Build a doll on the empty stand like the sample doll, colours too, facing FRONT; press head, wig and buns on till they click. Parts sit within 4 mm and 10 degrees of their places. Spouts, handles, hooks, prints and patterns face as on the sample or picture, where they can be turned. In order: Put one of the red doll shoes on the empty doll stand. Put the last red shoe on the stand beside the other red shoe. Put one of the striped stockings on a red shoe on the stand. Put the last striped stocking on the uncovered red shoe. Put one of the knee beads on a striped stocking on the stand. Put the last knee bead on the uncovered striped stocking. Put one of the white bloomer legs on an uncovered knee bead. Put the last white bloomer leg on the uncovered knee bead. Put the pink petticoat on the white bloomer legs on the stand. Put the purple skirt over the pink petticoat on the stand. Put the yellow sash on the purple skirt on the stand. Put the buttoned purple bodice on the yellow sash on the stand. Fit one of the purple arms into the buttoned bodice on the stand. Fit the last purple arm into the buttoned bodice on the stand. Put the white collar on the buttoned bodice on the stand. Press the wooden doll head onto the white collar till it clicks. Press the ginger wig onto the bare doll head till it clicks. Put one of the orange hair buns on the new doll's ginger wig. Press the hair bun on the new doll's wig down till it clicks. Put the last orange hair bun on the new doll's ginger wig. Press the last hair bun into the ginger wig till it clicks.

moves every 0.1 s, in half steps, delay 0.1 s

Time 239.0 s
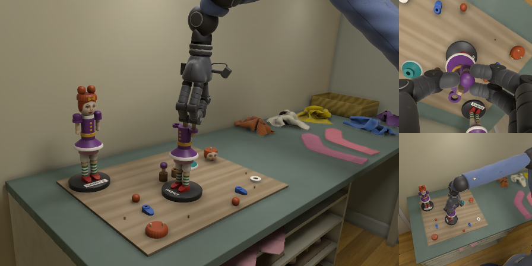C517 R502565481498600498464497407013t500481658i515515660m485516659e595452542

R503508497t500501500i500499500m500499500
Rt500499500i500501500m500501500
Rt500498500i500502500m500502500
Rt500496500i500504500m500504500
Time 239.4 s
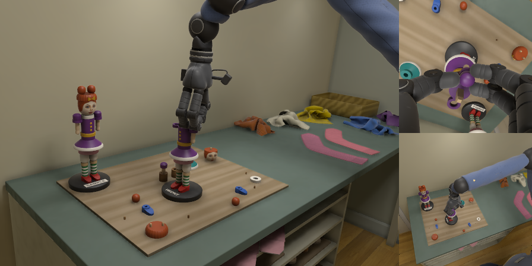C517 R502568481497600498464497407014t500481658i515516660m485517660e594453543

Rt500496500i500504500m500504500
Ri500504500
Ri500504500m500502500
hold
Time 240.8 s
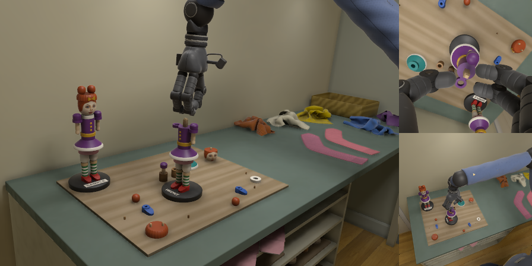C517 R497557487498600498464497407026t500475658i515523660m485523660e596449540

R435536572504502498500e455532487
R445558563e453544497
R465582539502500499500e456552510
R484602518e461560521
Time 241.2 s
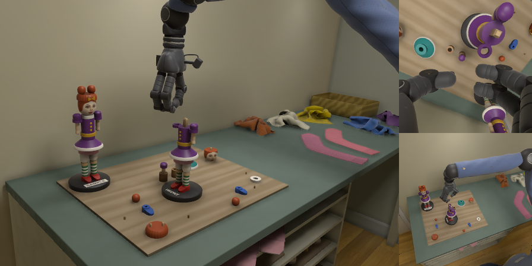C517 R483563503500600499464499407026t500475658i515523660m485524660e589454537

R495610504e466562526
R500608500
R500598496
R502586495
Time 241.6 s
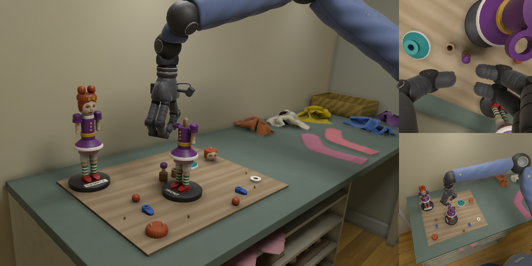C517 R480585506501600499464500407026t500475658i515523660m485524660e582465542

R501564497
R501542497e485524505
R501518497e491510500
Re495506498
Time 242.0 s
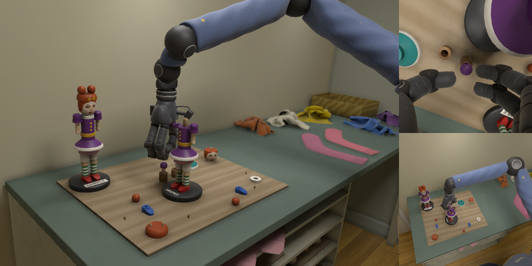C517 R481600505500600499464500407026t500475658i515523660m485524660e578473545

hold
hold
R502516499
R504534498
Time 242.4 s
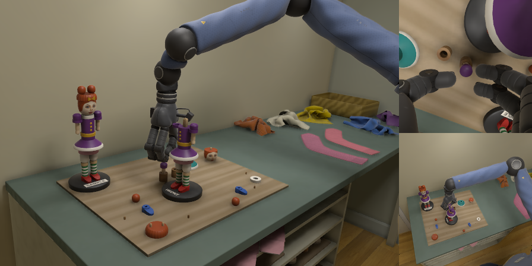C517 R481600505500600500464500407026t500475658i515523660m485524660e578473544

R504538498
R501526497
R501512497503500501500
hold
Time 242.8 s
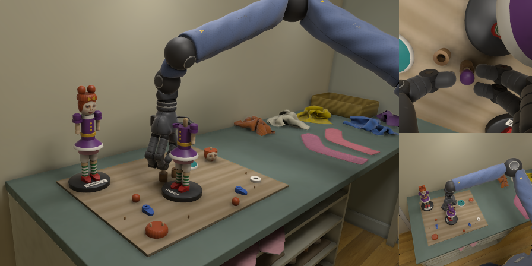C517 R481607505500600499464500407026t500475658i515523660m485524660e576478546

R501498497
Rt500504501i500496500m500496500
Rt500505501i500495500m500495500
Rt500505500i500495500m500495500
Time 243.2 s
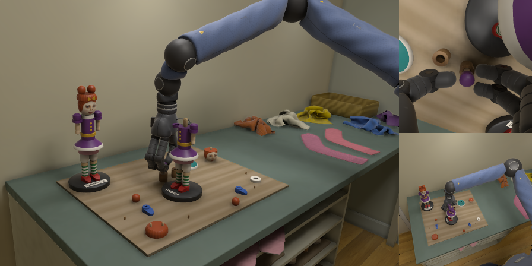C517 R481608505500600500464500407025t500475658i515523660m485523660e576478546

Rt500504500i500495500m500495500
Rt500503500i500495500m500495500
Rt500503500
Rt500499499i500499499m500500499
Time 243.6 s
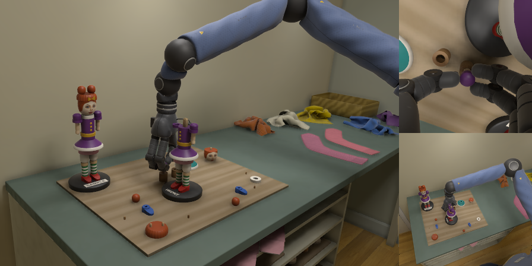C517 R481608505500600500464500407015t500480659i515517660m485517660e576478546

Rt500501497i500499498m500499498
Rt500502497i500498498
Rt500504498i500497499m500497499
Rm500498500
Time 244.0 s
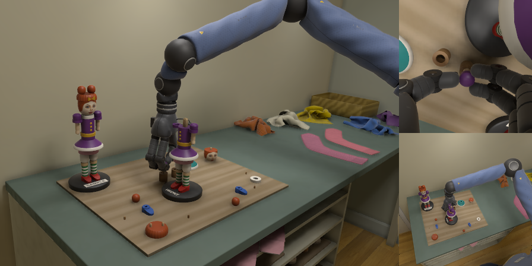C517 R481608505500600500464500407014t500480657i515516659m485516659e576478546

hold
hold
R501480497i500497499m500497499
R501464497
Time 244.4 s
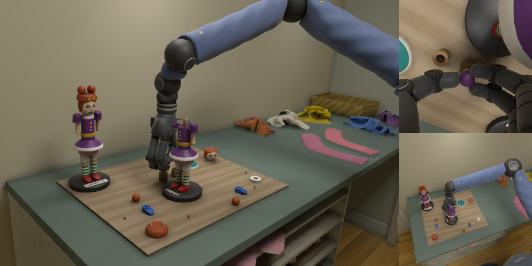C517 R481608505500600500464500407013t500481658i515516660m485516660e576478546

R501452497
R501450497
R501438497e512470488
R501424497500502500500e514460483
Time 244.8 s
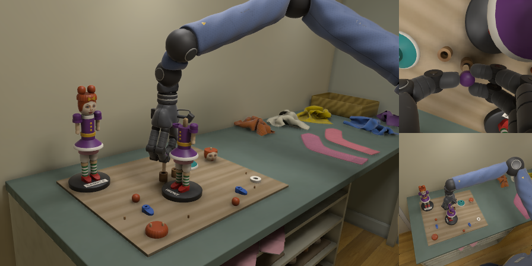C517 R481600505500600500464500407013t500481658i515516660m485516660e578474545

R501402497e520452480
R502390495499502498500e523450477
R502386495499502498500e523450472
R502392495e519454470
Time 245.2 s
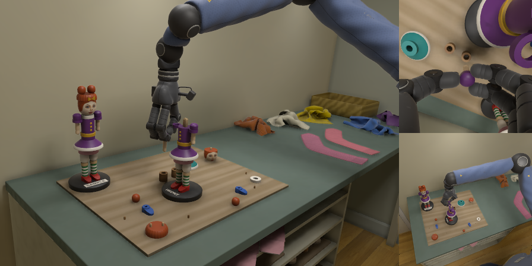C517 R481582505499600500463500407013t500481658i515516660m485516660e583463542

R505410491502504499500e517462473
R509430485502506499500e511472480
R510450483500518500500e506484489
R513464479500532500500
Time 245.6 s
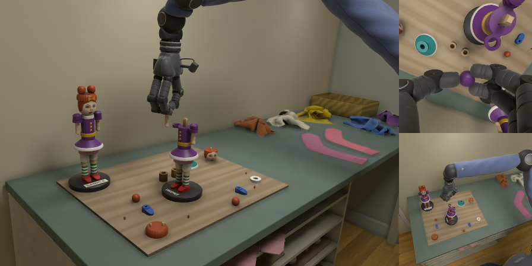C517 R482563504499600500460500408013t500481658i515516660m485516660e588454537

R517472473500540500500
R519472468500540500500
R520474465499538498500e503492492
R522476464499540498500e508478479
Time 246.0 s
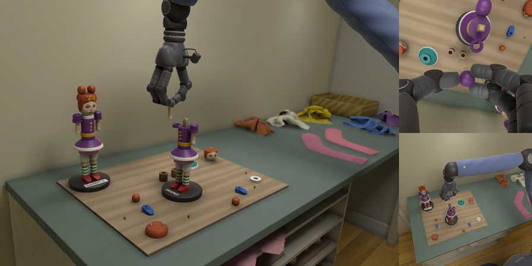C517 R485556499499600500439500421013t500481658i515516660m485516660e590453537

R522480464502540499500e508482483
R520484467500538500500e503496497
R516498476499532498500
R511510486499524498500
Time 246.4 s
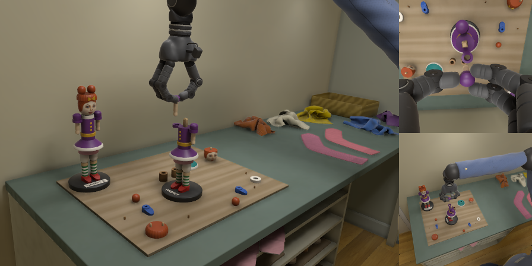C517 R489552492499600501419500441013t500481658i515516660m485516660e592449535

R505508491500514500500
hold
R502496495
hold
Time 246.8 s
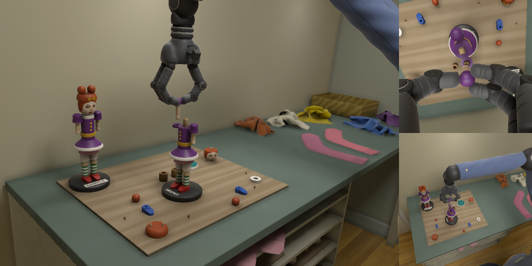C517 R490554491500600501412500452013t500481658i515516660m485516660e592450536

Rt500502500i500496498
hold
R501504497499500503500
R501514497496500506500
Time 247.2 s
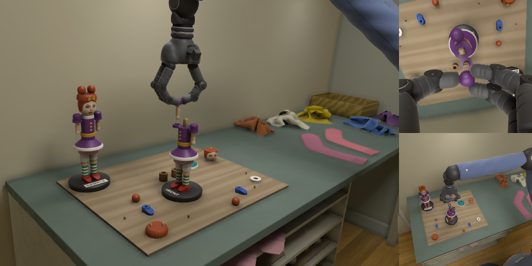C517 R490554491500600501413500451013t500481658i515516660m485516660e592450536

R503516497494500507500
R503508497
hold
R500498496
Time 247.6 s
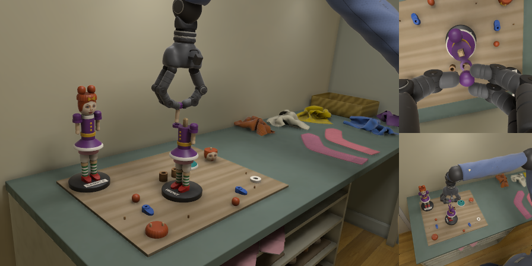C517 R490557491497600498413496452013t500480659i515515660m485515659e593453541

hold
R499498498504500498500
R498498496508500492500
R499496494509500490500
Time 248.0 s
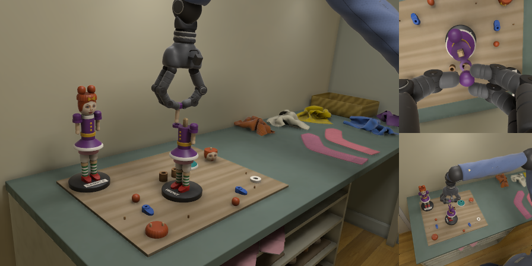C517 R490557491497600498413497452013t500480659i515515660m485515659e593453541

hold
hold
hold
hold
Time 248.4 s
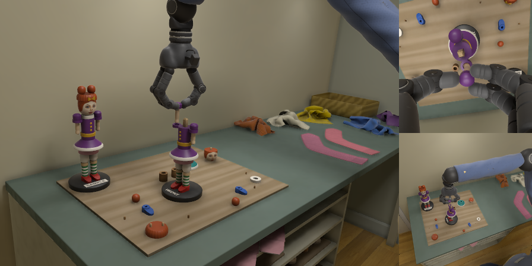C517 R490557490501600502413502452013t500480659i515515660m485515659e590451535

R501502497
R501504497
R501508497
R502508499
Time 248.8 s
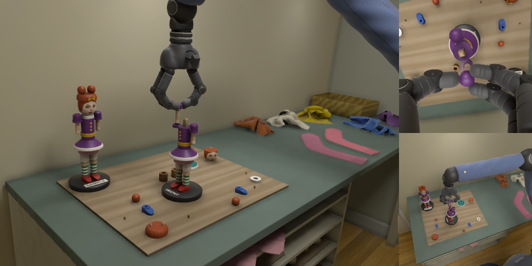C517 R490557491501600502413502452013t500480659i515515660m485515659e590452535

R501506497
hold
hold
hold
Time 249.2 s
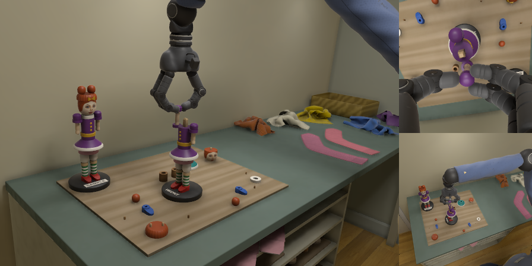C517 R490559491501600502413502452013t500480659i515515660m485515659e589453536

R501514497
R501530497e490514507
R501536497
R501530497
R501522497t500504498i500497499m500499500
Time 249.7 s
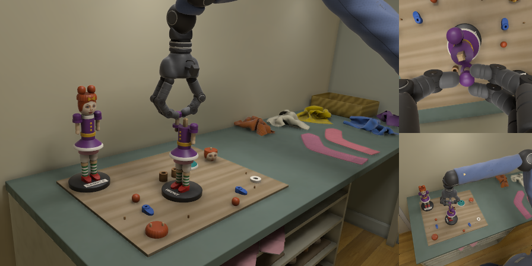C517 R490564491502600502413502452013t500480659i515515660m485515659e588454537

R501514497t500503499i500498499
R501506497t500501500i500499500
Rt500499500i500501500m500501500
Rt500497500i500502500m500502500
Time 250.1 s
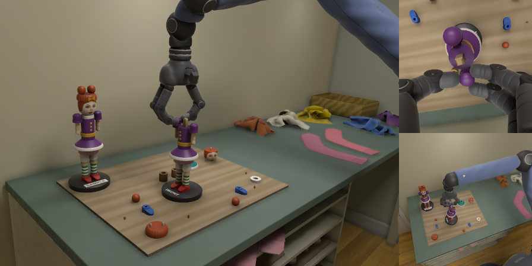C517 R490568491501600502413502452013t500481659i515516660m485516660e587457538

Rt500496500i500503500m500504500
Rt500495500i500504500m500505500
Rt500497500i500505500
Rt500499500m500503500
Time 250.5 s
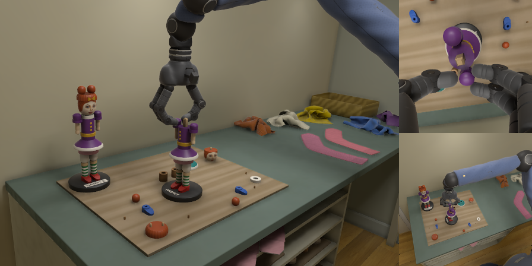C517 R490568491501600502413502452020t500477659i515519660m485519660e587457538

Rm500502500
hold
hold
hold
R505474498
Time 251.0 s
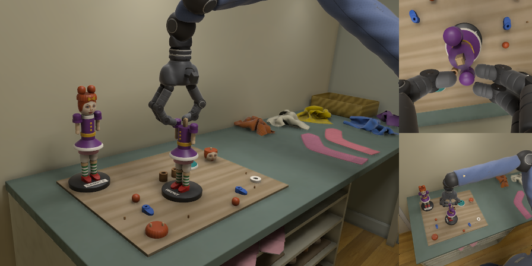C517 R490568491501600502413502452025t500475659i515522660m485522660e587457538

R513450501t500497500i500504500m500504500
R542442510500502500500t500493500i500508500m500508500
R572454521500504500500e563468538
R592470530498506501500e585456539
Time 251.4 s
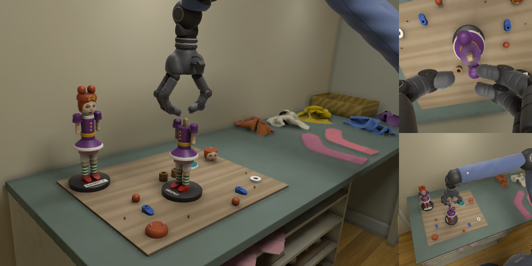C517 R496559493501600502412502452033t500471659i515527660m485527660e591453539

R599486531498506501500e587464545
R599508531500506500500e576490558
R593524529499506498500e563510569
R589542529499504498500e554522568
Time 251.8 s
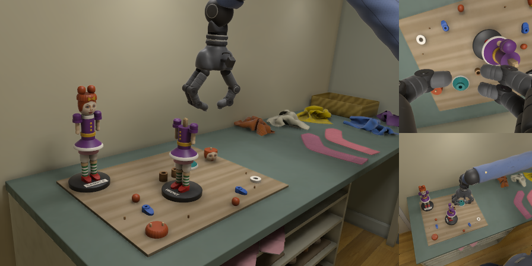C517 R516558500500600502410500456039t500469659i515530660m485530660e609446550

R584554527499504498500e546530565
R578564523e535542565
R572570521499502498500e526556569
R568576520500502500500e522556565
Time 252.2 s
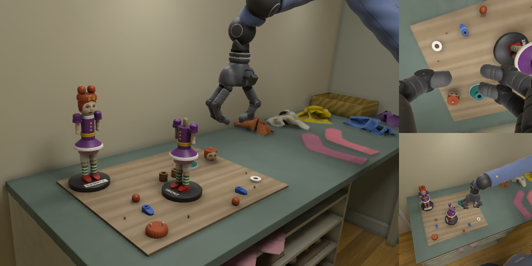C517 R533570506500600501409500458039t500469659i515530660m485530660e620451564

R563580520500504500500e520552557
R563580518e520548550
R560582517e518550547
R553586516500502500500e512552543
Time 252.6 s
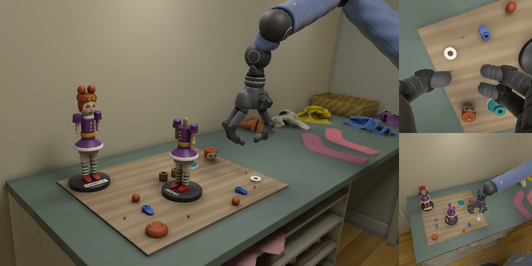C517 R546587510500600501408500460039t500469659i515530660m485530660e624462575

R545588513500504500500e502556539
R529582507e491552530
R516574502e481548521
R506556499e482538514
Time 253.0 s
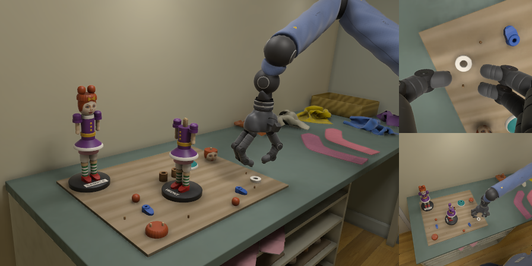C517 R554606513500600500408500462039t500469659i515530660m485530660e625472582

R504536498500500500500e490526511
R501516497
R501502497
hold
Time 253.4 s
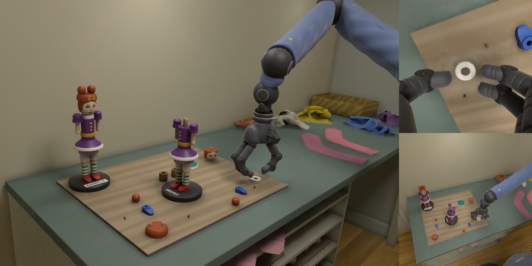C517 R555613513500600500408500462039t500469659i515530660m485530660e621477584

hold
R501508497
R503520497
R503524497
R501518497
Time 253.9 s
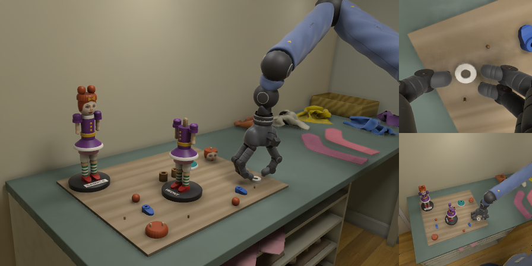C517 R555615513500600500408500462039t500469659i515530660m485530660e621479584

hold
hold
hold
Rt500508500i500491500m500491500
Ri500489500m500489500
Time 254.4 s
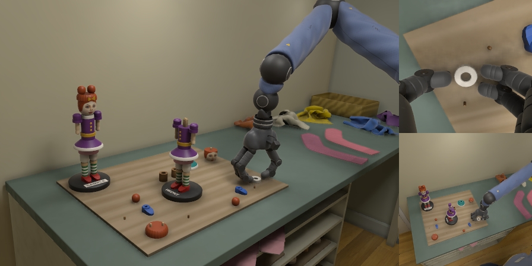C517 R555617513500600500408500462039t500469659i515530660m485530660e619481585

Ri500494500m500494500
Ri500495500m500495500
Rt500498499i500499499m500499499
Rt500500498i500497498m500497498
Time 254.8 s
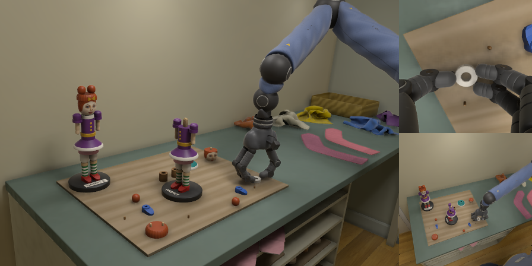C517 R555617513500600500408500462026t500475659i515523661m485523661e619480585

Rt500501498i500497498
Rt500503499i500496499m500496499
R501498497t500504499
hold
